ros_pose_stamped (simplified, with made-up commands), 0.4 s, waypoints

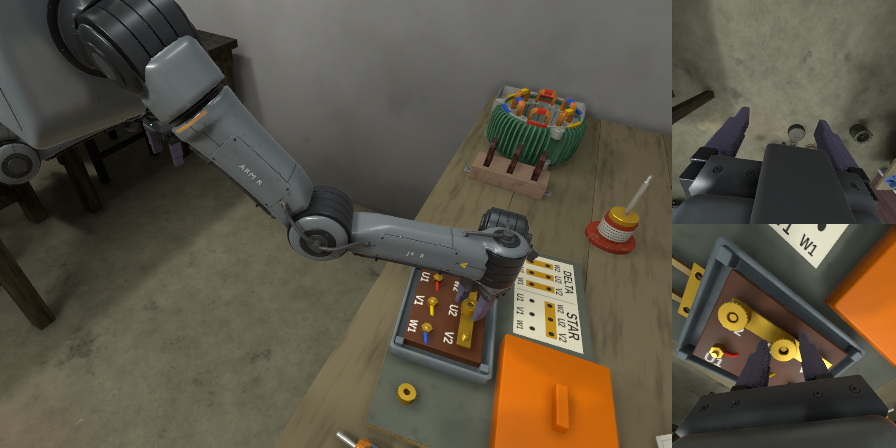R 376 -665 1001, 0 0 -100, -42 -91 1, 41. L 293 260 1014, 0 0 -100, 0 -100 0, 94. Base. Camera -219 -743 1665, 61 44 -66, 62 -78 4
right_pose: {position: {x: 0.3757, y: -0.6645, z: 1.0012}, orientation: {x: 0.977, y: -0.213, z: 0.000, w: 0.003}}
right_gripper: {position: 0.0411}
left_pose: {position: {x: 0.2931, y: 0.2600, z: 1.0135}, orientation: {x: 1.000, y: 0.000, z: 0.000, w: 0.000}}
left_gripper: {position: 0.0940}
base: {forward: 0.0000, left: 0.0000, turn_left: 0.000}

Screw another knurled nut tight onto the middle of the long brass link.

right_pose: {position: {x: 0.3759, y: -0.6642, z: 1.0013}, orientation: {x: 0.977, y: -0.215, z: 0.000, w: 0.002}}
right_gripper: {position: 0.0011}
left_pose: {position: {x: 0.2929, y: 0.2602, z: 1.0134}, orientation: {x: 1.000, y: 0.000, z: 0.000, w: 0.000}}
base: {forward: 0.0000, left: 0.0001, turn_left: 0.000}
